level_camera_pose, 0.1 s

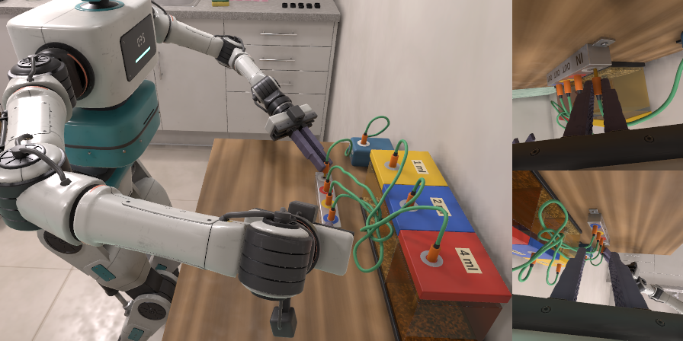R 93 426 449, 28 57 77, -94 0 34, 36. L 171 540 790, 54 42 -73, 81 -1 59, 12. Base. Camera 603, 1 58 82, 100 -1 0
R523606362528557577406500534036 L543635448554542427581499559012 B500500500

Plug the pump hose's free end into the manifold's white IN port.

L542636448553544428581499559000
